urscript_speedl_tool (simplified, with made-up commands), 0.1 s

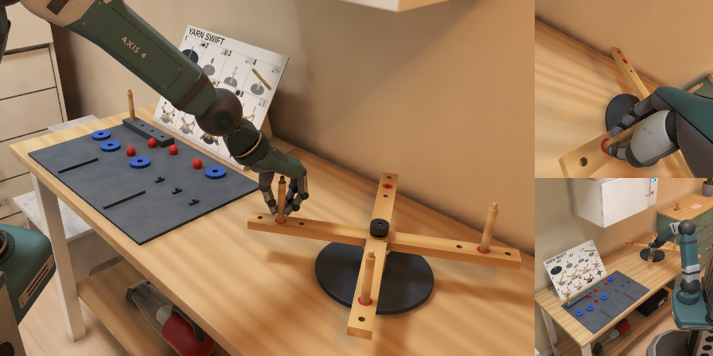R 32 534 835, -1 100 4, 97 0 23, 6, tips 15 35 124, 24 57 126, 7 57 125. Base. Camera 655, 1 49 87, 100 -1 0

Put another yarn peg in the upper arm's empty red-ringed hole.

speedl(in_tool([-0.126, -0.046, -0.001, 0.01, 0.07, 0.27]), a=5)
rq_move(255)
set_thumb([0.000, 0.000, 0.000])
set_index([0.000, 0.000, 0.000])
set_middle([0.000, 0.000, 0.000])
set_base([0.000, 0.000, 0.00])
